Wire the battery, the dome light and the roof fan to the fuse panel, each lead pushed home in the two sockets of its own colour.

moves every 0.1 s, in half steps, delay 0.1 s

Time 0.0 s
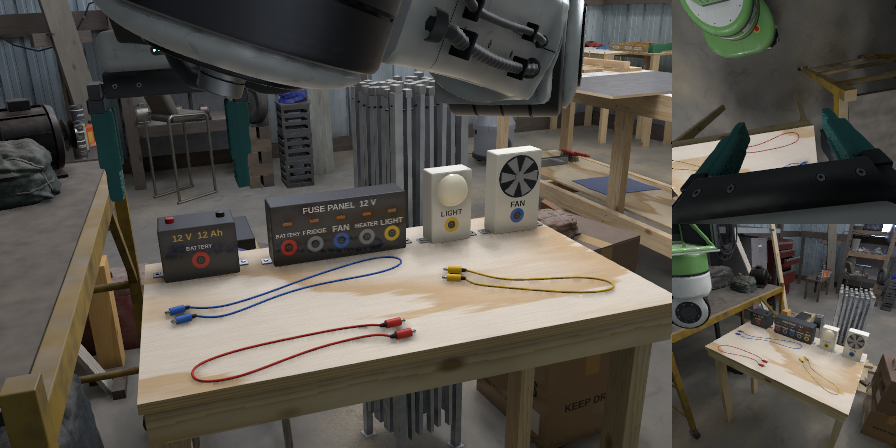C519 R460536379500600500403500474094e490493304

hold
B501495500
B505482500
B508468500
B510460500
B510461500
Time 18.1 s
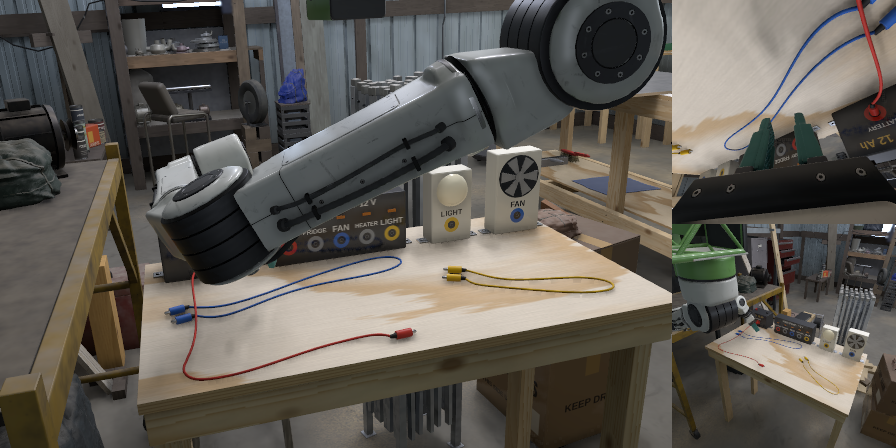C519 R464605500517587546407499536029e466550391

R608506432498560499500
R606508431500560497500
R604508427500560497500e509510465
R604510427501560498500e507504471
R602510427500558500500
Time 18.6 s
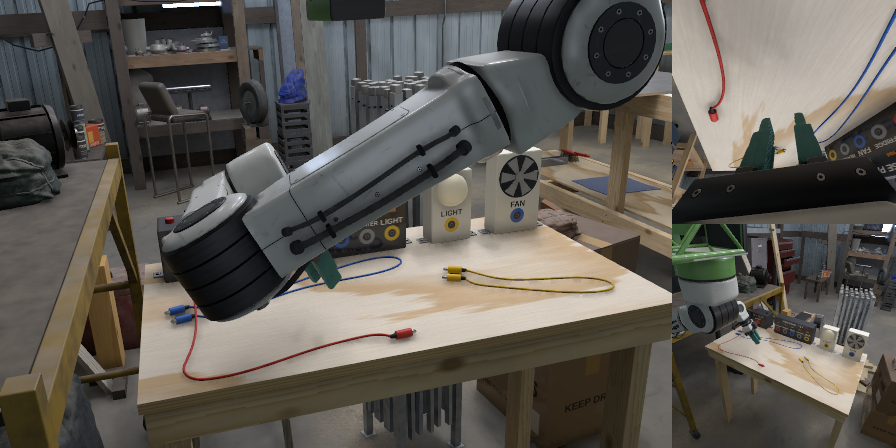C519 R490607483537587533434500575029e468553382

R596512430498552499500
R585516436498544499500
R566518452500530497500
R545518467
R523510483500504500500
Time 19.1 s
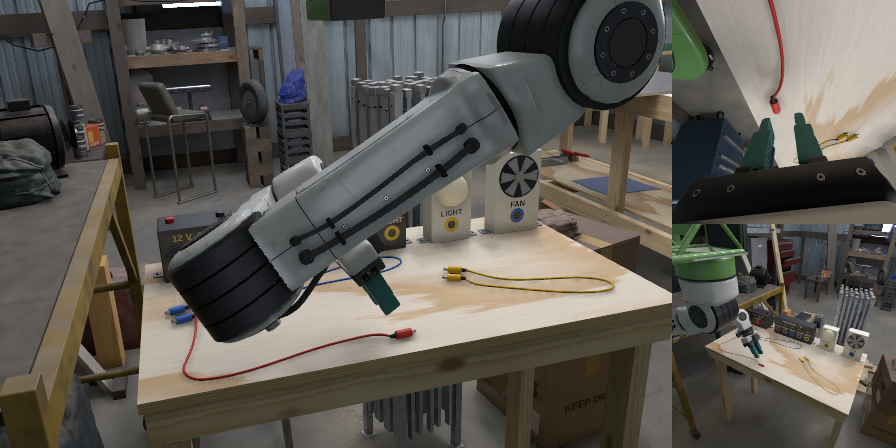C519 R512611467547587517466500594029e471555376

hold
R500500500
hold
R502504501
R509528502500502500500
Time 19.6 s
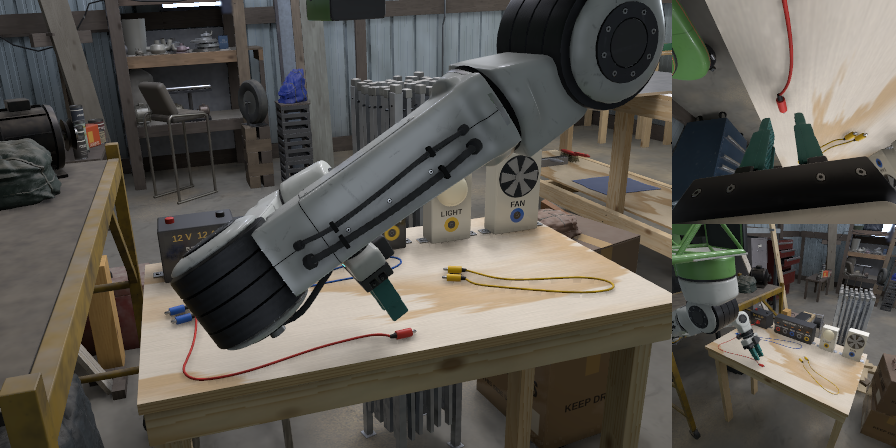C519 R514612465547587517467500594029e472556375

R516552503499504502500
R513552503499504502500e508518515
R504536501e505510507
R500518500e504506501
R500506500e503502500
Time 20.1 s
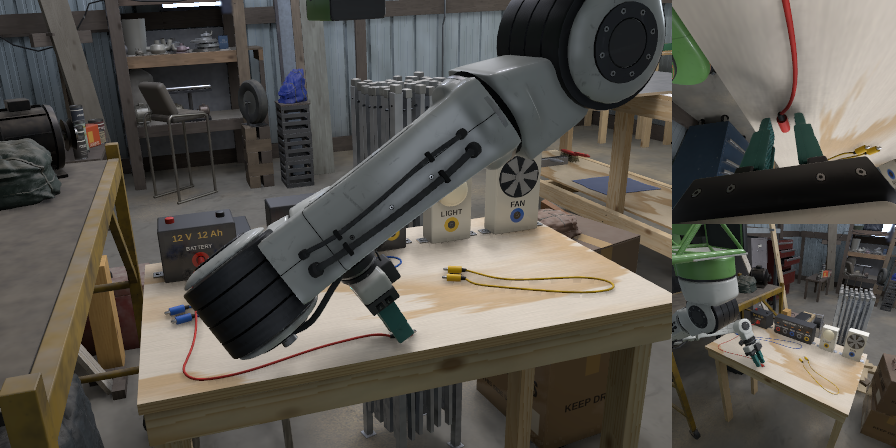C519 R516623466547587515469500595029e474560377

hold
R500500500500500500472
hold
hold
hold
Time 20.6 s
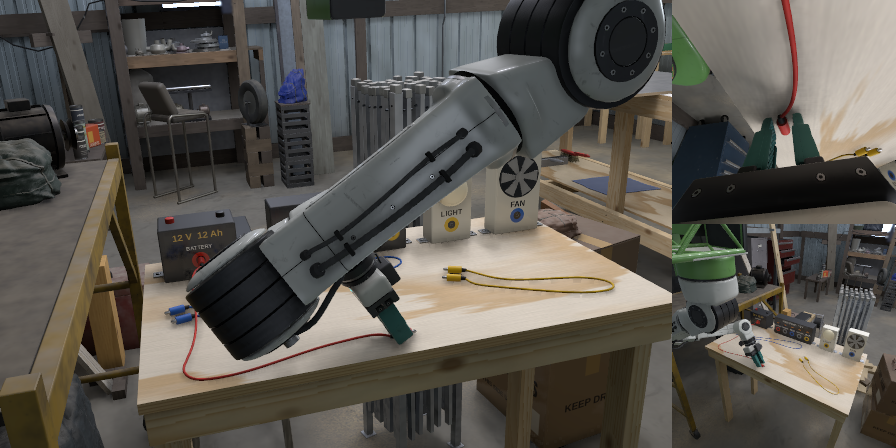C519 R516623466547587515469500595015e474560377

hold
hold
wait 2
R498478509500498500500
R493458520500494500500
R483454538500480500500
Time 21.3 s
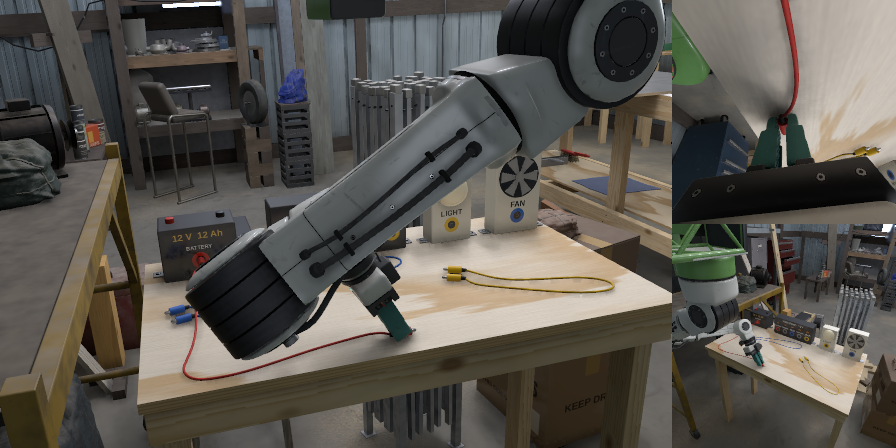C519 R515620467547587516468500595012e473559378

R474460557500464500500
R463468579500446500500
R458474593502434501500
R454480601503426500500e498506541
R451484601503424500500
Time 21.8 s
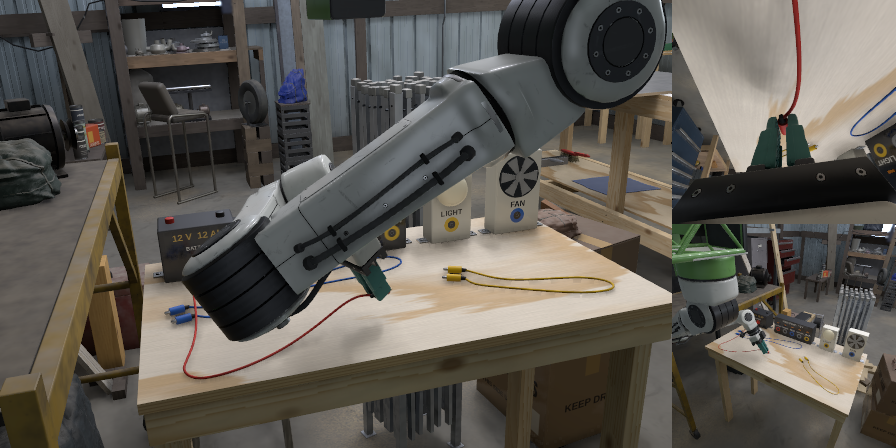C519 R508611484538587531436500576012e472559384

R448488601502424501500
R448492601502426501500
R447496600502426501500
R448498595502426501500
R453500587502432501500e511502581
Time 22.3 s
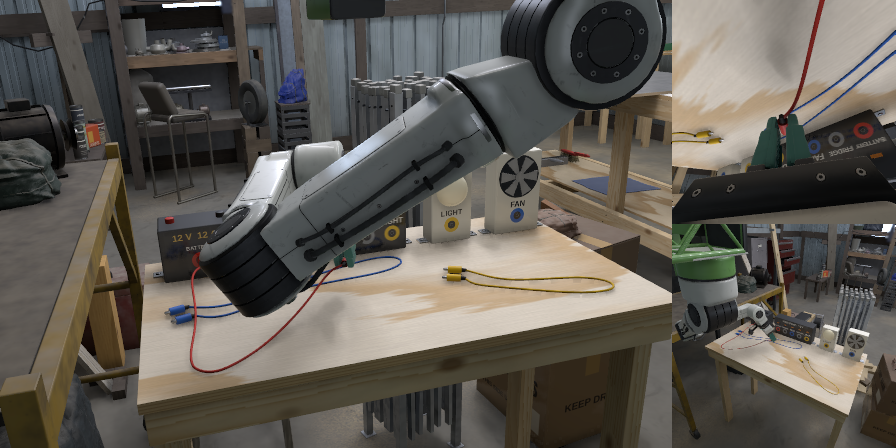C519 R494609511509587549402500518012e472561401

R460502576502444501500e512496577
R466504563502462501500e513494564
R476504548502480501500
R488502526
R495500509
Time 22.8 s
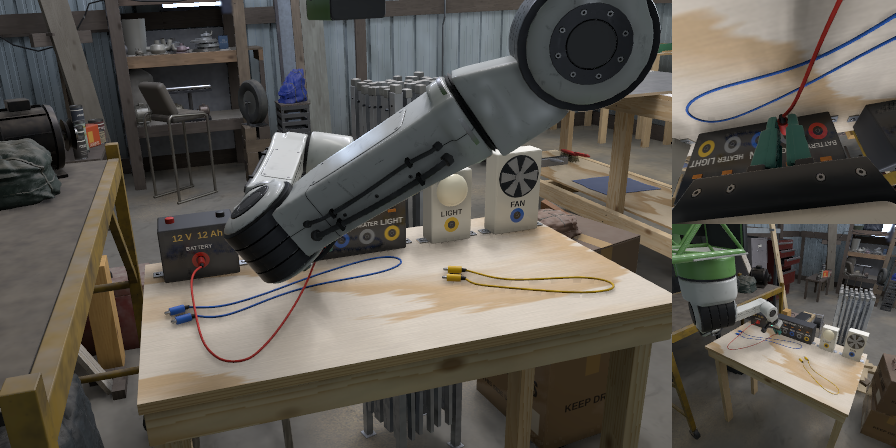C519 R483609530487586549403500474012e476561420

hold
hold
R476508497499498502500
R450516496497498500500
R438522504
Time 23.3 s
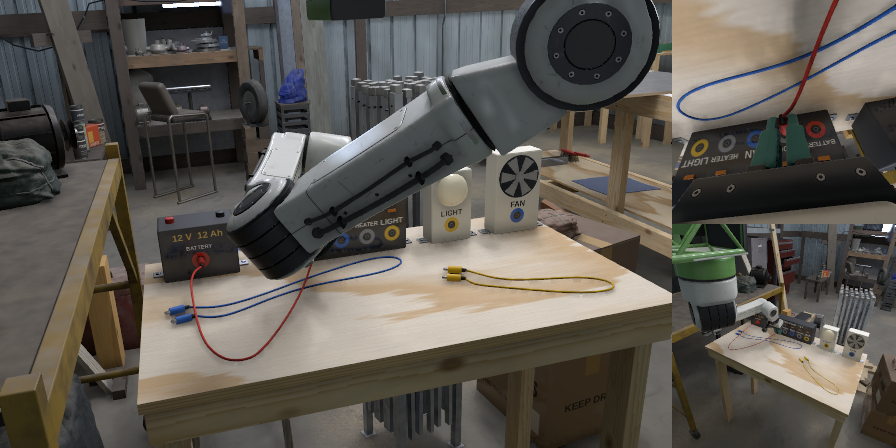C519 R479611531486587548404499473012e475560420

R443522514498500499500
R461516527
R478506534500498500500
R491500532
R493496523
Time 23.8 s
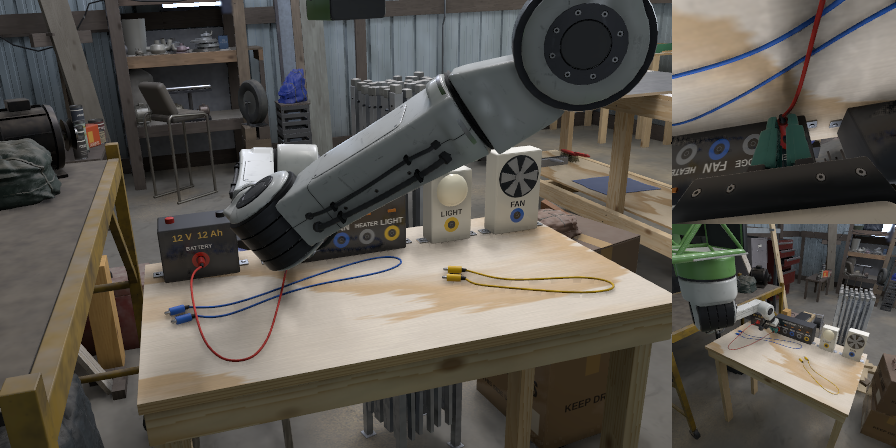C519 R469615537487587547404500473012e477558427

R494496519502500501500e500488518
R494498519
R493496523504500501500
R492496527
R493496523507500504500
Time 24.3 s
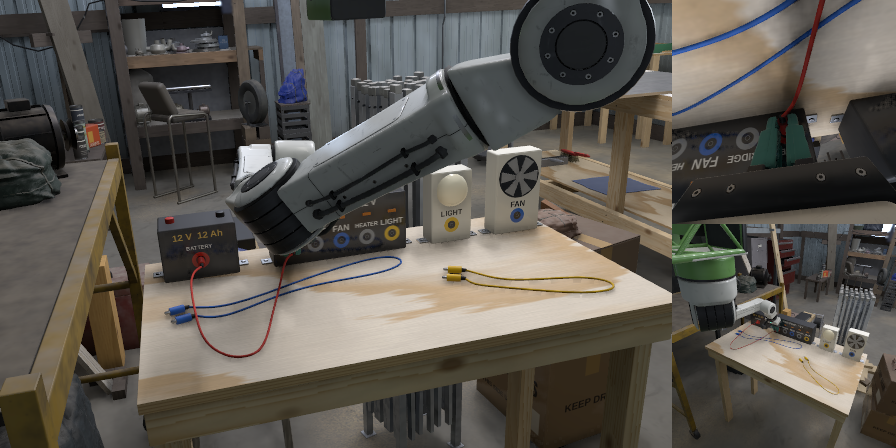C519 R468615540487588546404500473012e477557430

R494494519
hold
hold
R496496510507500501500
R498498506504500501500
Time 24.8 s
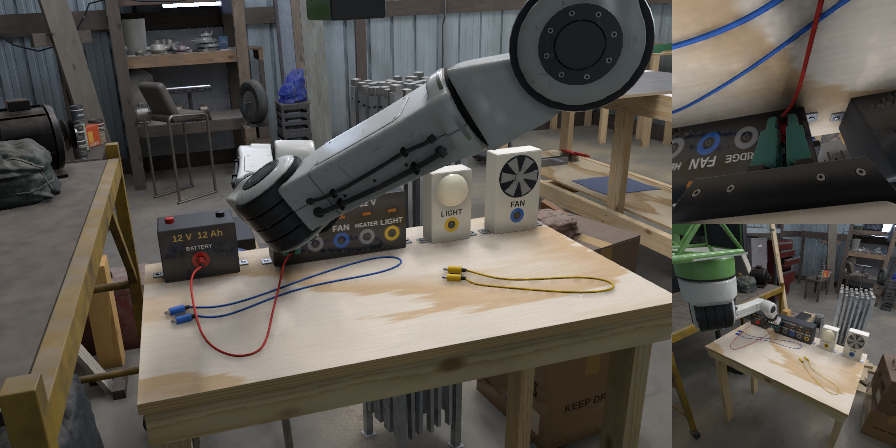C519 R467615541487588546404500473012e477556431

R499498502
R501500498502500501500
hold
hold
R501500498500500500516
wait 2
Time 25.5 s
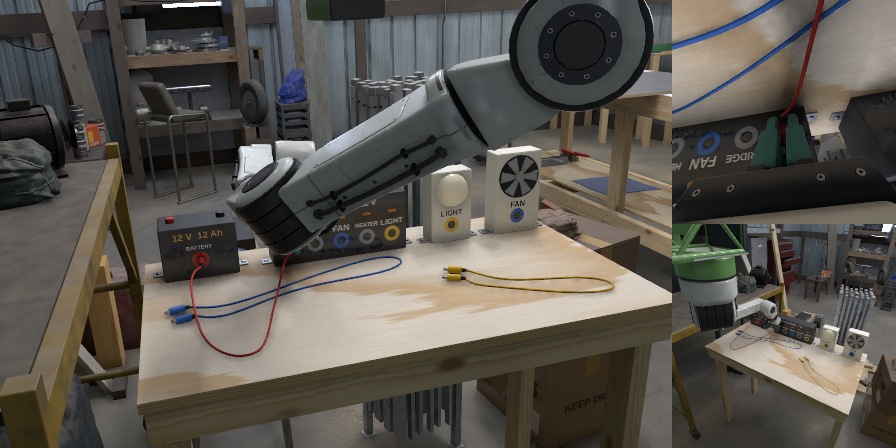C519 R467615541487587547404500473012e477557430

hold
hold
hold
hold
hold
R503482487
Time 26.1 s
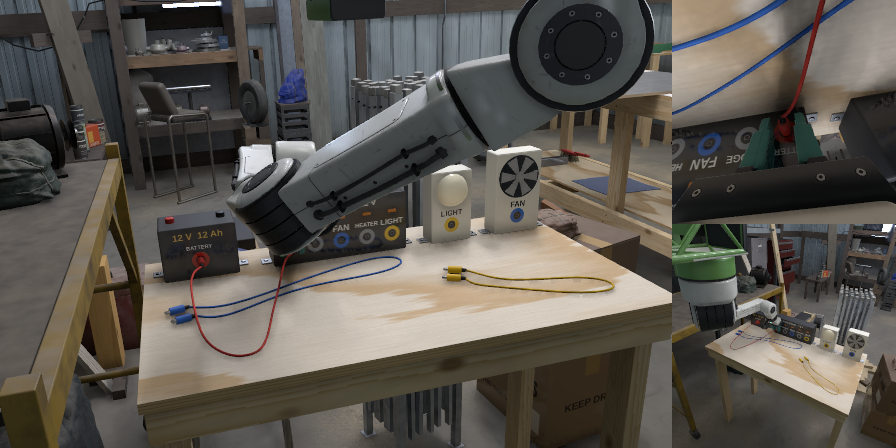C519 R468615540487587547404500473028e477557430

R511466475500498500500
R535456467500492500500
R563460468501484498500e490500475
R586472475503470500500
R600484486503458503500
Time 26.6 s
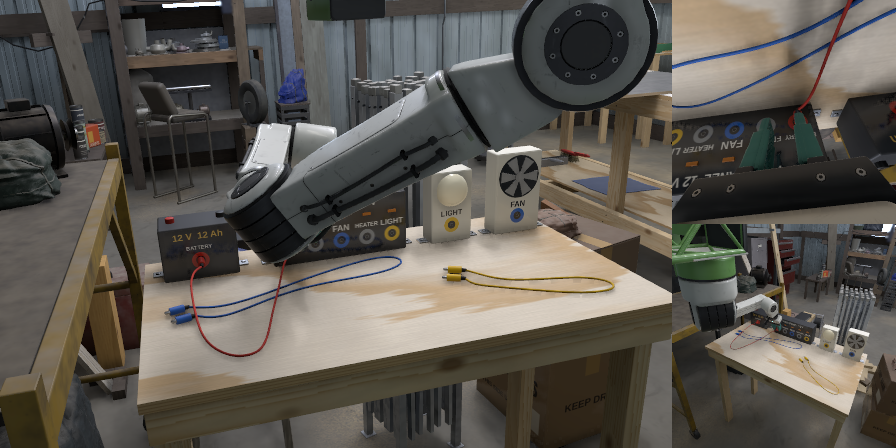C519 R480605533481587546408500461028e475557425

R609494494503452503500
R612500497503450503500
R612502494503448503500e557520571
R613504493503448503500e564516575
R611506489503450503500e574518576
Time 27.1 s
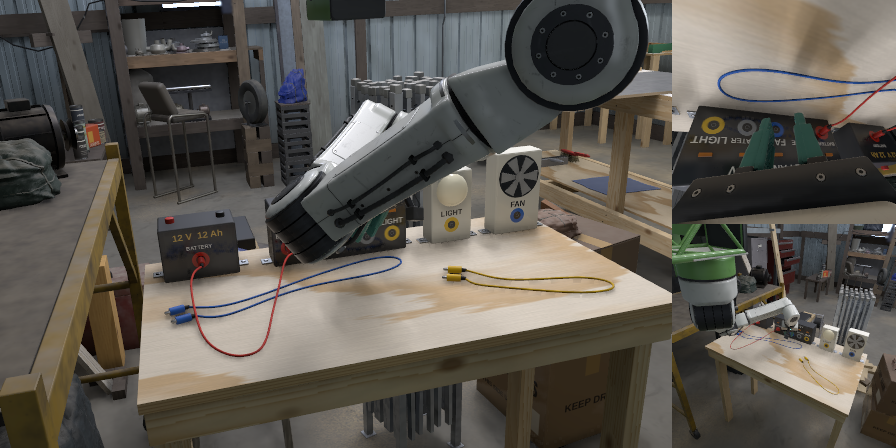C519 R509605532460585535435500424028e489564441

R611508486502450504500e584518574
R611510483502448504500e594516572
R612512481502450504500e586488578
R608514480502456504500e564444591
R594512484502462504500e555426589
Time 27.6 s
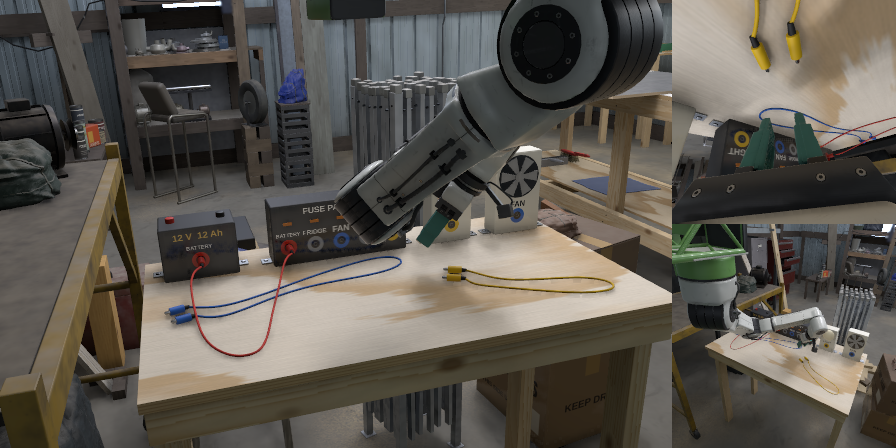C519 R539608527445583514475500403028e510561462

R570516487500474503500e551454558
R549518490500488500500e539488526
R524512494
R508504499
hold
